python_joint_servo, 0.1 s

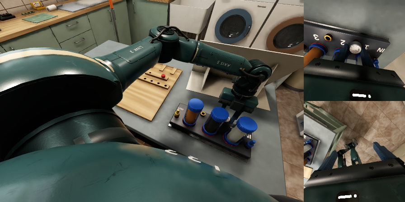R joints 0 122 12 124 -57 82 -123, 328 -337 294, 1 -1 -100, -38 -92 1, 110. L joints 85 22 -99 74 -81 81 -109, 498 84 71, -18 -8 -98, 35 -94 1, 40. Torso joints 431. Base. Head 50 49. Camera 81 58 515, 42 50 -76, 76 -65 0
right.servo_j([0.001, 2.133, 0.214, 2.156, -1.003, 1.424, -2.143])
right.gripper.move(0.110)
left.servo_j([1.479, 0.377, -1.723, 1.296, -1.406, 1.420, -1.895])
left.gripper.move(0.040)
torso.move(0.431)
base.move(0.000, 0.000, 0.000)
head.move(0.865, 0.859)

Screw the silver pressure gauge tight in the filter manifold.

right.servo_j([0.002, 2.135, 0.216, 2.158, -1.002, 1.423, -2.140])
left.servo_j([1.479, 0.395, -1.729, 1.345, -1.410, 1.423, -1.866])
left.gripper.move(0.039)
head.move(0.863, 0.859)
